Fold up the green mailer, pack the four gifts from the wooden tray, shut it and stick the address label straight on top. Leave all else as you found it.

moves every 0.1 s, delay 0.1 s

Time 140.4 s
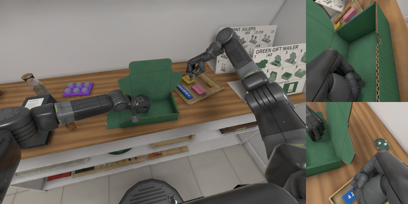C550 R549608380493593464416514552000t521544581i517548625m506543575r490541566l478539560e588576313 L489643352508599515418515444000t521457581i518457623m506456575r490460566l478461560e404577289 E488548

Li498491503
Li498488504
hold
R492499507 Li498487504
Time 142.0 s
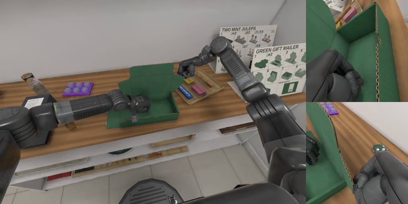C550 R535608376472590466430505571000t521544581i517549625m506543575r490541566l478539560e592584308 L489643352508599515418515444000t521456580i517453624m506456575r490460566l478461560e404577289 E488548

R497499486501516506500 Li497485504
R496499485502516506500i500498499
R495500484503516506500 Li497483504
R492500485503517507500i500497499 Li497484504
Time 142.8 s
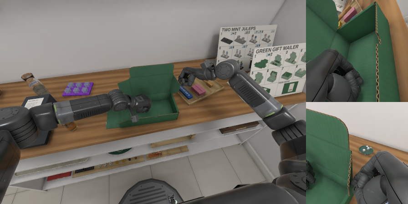C550 R529608366445583490468489594000t521544580i517548625m506543575r490541566l478539560e608591288 L489643352508599515418515444000t521456580i517452624m506456575r490460566l478461560e403577289 E488548

R477502491506515513500i500498499 Li497484504
Li497486504
R499500501500499500500i499500500 Li498487504
R512499507497491492500 Li498489503
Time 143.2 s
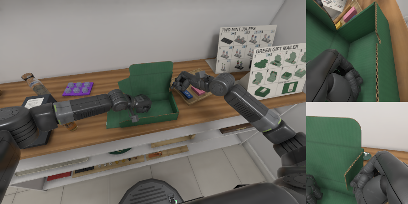C550 R523608363434575505485480597000t521544580i518545624m506543575r490541566l478539560e610597281 L489643352508599515418515444000t521456580i517451624m506456575r490460566l478461560e404577289 E488548

R518499511496487489500 Li498490503
R517499513497486490500i499502501 Li498491503
R516499515498485491500 Li498492503
R516498510500486491500i499502501 Li499493502
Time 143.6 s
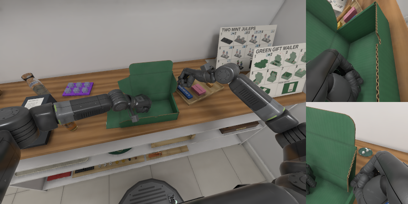C550 R530609366444583491466488593000t521544580i517546624m506543575r490541566l478539560e610591286 L489643352508598516418515444000t521456580i517453624m506456575r490460566l478461560e404577289 E488548

R519498500503488490500 Li499494502
R523498486507491489500i500501500
R528497473510493488500
R523498473509495490500 Li499494502
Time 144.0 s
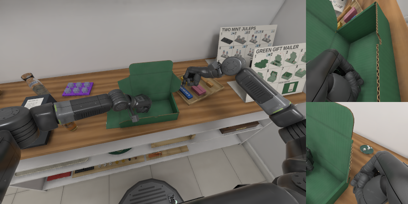C550 R539608365458590488451488586000t521544580i517547624m506543575r490541566l478539560e611587288 L489643352508598515418515444000t521456580i518455624m506456575r490460566l478461560e404577289 E488548

R512498483 Li499492502
hold
R498500501500500500500
Li498490503
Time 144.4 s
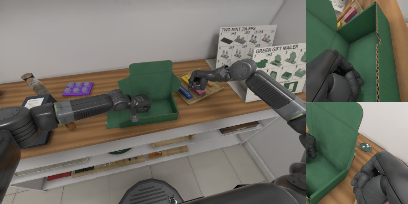C550 R543608359464593493447486584000t521544580i517548624m506543575r490541566l478539560e618582281 L489643352508598516418515444000t521456580i518454623m506456575r490460566l478461560e404577289 E488548

Li499495502
Li498491503
Li499497501
R500500501 Li499494502
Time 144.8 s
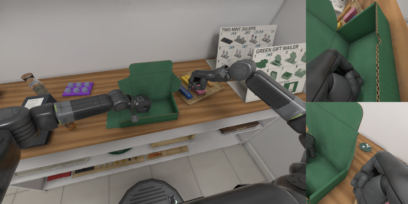C550 R543608359464593493447486584000t521544580i517548624m506543575r490541566l478539560e618582281 L489643352508598516418515444000t521456580i517453623m506456575r490460566l478461560e404577289 E488548

Li500499500
Li499495502
Li500501500
Li499497501
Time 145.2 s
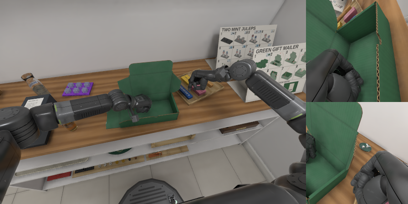C550 R544608359464593493447486584000t521544580i517548624m506543575r490541566l478539560e618582281 L489643352508598516418515444000t521456580i518454623m506456575r490460566l478461560e404577289 E488548

Li500499500
Li500500501
R498499500 L497508497 B500499500
R496499499 L495509496i500503499 B500497500
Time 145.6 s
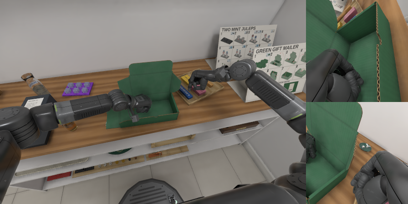C550 R544608359464593493447486584000t521544580i517548624m506543575r490541566l478539560e618582281 L489643352508598516418515444000t521456580i518455623m506456575r490460566l478461560e404577289 E488548

R494500499 L493508496i501504498 B500495500
R492500498 L491508495i501505497 B501493500
R490500497 L489508494i500502499 B501491500
R488499496 L487508493 B501489500
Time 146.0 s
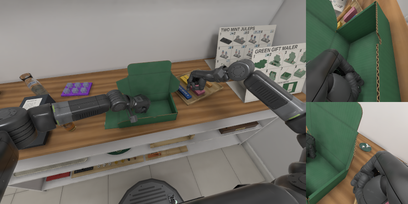C550 R542608359464593493447486584000t521544580i517548624m506543575r490541566l478539560e617583281 L487643351508598516418515444000t521457581i518457623m506456575r490460566l478461560e402577288 E488548

R487499495 L485508493i500499500 B501488500
R486499495 L484508492i500498500 B501487500
R484499495 L482508492i499498500e489498493 B501485500
R483499495 L482508492i499497501e489497493 B502484500
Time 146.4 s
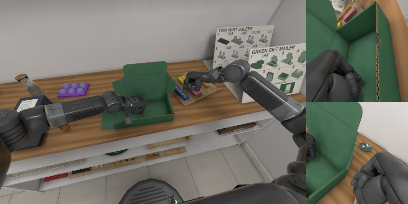C550 R537608357464593493447486584000t521544580i517548624m506543575r490541566l478539560e616584282 L482643350508598516419515444000t521457581i518456623m506456575r490460566l478461560e398577286 E488548

R483499495 L481508492e488498492 B502484500
R483500495 L481508492i499497501e488500491 B502484500
R481499494 L480508492e488500491 B501483500
R482499495 L481508492i499496501e489499491 B501483500
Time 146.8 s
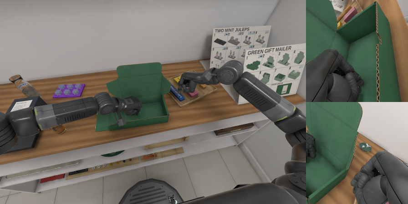C550 R530608355464593493447486584000t521544580i517548624m506543575r490541566l478539560e613586284 L476643348508598516419515444000t521457580i518456623m506456575r490460566l478461560e393575283 E488548

R483500495 L482508492i499496501e489499491 B502484500
R484499495 L483508492i499495502e490499491 B502485500
R484500496 L483508493i499494502e491500492 B501486500
R485499496 L484508493e492500493 B501487500
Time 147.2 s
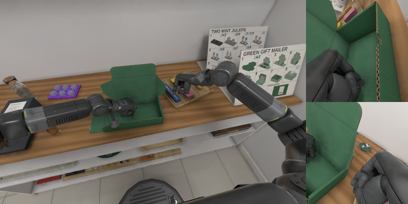C550 R524609353464593493447486584000t521544580i517548624m506543575r490541566l478539560e610589287 L469643346508598516419515444000t521457580i518456623m506456575r490460566l478461560e388573280 E488548

R487499496 L486508493i499496501e493501493 B501488500
R489499497 L488508494i499496501e494501494 B501490500
R490500498 L490508495e496500496 B501492500
R493500498 L492508495 B501494500
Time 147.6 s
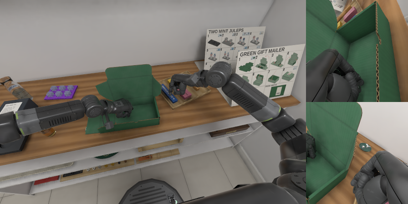C550 R519608352464593493447486584000t521544580i517548624m506543575r490541566l478539560e608590289 L465643344508598516419515444000t521457580i518456623m506456575r490460566l478461560e385572277 E488548

R494499498 L494508496i499495502 B500496500
L496508497i499494502
L497508497i499493502
Li499493502
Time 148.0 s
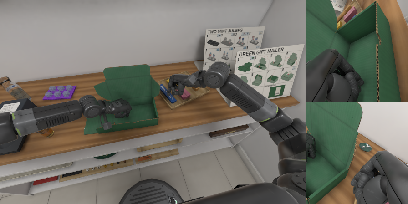C550 R518608351464593493447486584000t521544580i517548624m506543575r490541566l478539560e607591290 L463643344507598516418515444000t521456580i518455623m506456575r490460566l478461560e385571276 E488548

Li499493502
Li498492502
hold
hold
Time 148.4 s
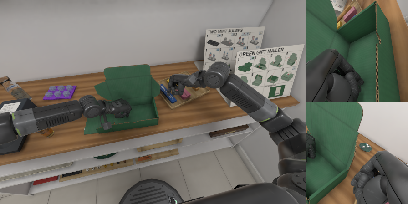C550 R518608352464593493447486584000t521544580i517548624m506543575r490541566l478539560e608591290 L463643344508598516418515444000t521456580i518455624m506456575r490460566l478461560e385571276 E488548

R493502484505496496500 L496484498500497499500i498491503
R486505470509492492500 L491472497499493499500
R478507465511488490500 L482470495500487496500i499496501
R473507472511486491500 L474485491499483495500i500503499
